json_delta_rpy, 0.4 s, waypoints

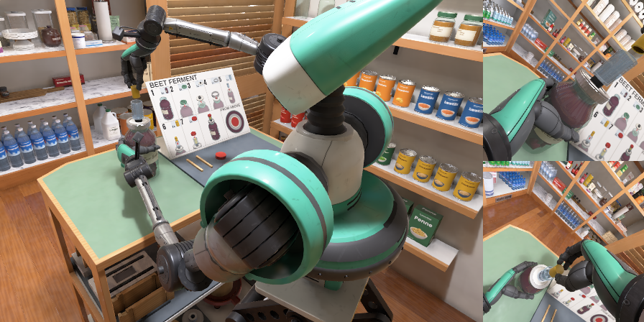R 673 -109 329, 0 -1 -100, 99 -12 0, 15, tips 15 30 124, 24 62 126, 6 58 125, -10 43 56, -22 42 51. L 671 -105 123, 32 -93 -18, -95 -32 -2, 96, tips 15 9 123, 21 -108 121, 4 -107 126, -12 -106 122, -28 -102 103. Base. Camera -128 540 652, 45 -73 -51, -83 -55 6

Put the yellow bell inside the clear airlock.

{"right": {"position": {"x": 2.2, "y": 0.5, "z": -23.8}, "grip": 0.01, "thumb": {"thumb_x": 2.1, "thumb_y": 11.7, "thumb_z": -3.0}, "index": {"index_x": -1.7, "index_y": -8.9, "index_z": -2.9}, "middle": {"middle_x": -0.1, "middle_y": -2.2, "middle_z": -0.8}, "ring": {"ring_x": -0.1, "ring_y": 0.3, "ring_z": -0.1}, "little": {"little_x": 0.6, "little_y": -0.7, "little_z": 0.3}}, "left": {"position": {"x": -0.2, "y": -1.4, "z": -0.1}, "rotation": {"roll": -0.2, "pitch": 0.3, "yaw": -0.2}, "grip": 0.90, "thumb": {"thumb_x": -0.1, "thumb_y": -24.8, "thumb_z": 3.0}, "index": {"index_x": 0.0, "index_y": 8.4, "index_z": 2.3}, "middle": {"middle_x": 0.1, "middle_y": 15.1, "middle_z": 1.8}, "ring": {"ring_x": -0.2, "ring_y": 7.5, "ring_z": 1.6}, "little": {"little_x": -0.7, "little_y": -0.2, "little_z": -0.2}}, "base": {"forward": 0.0, "left": 0.1, "turn_left": 0.0}}
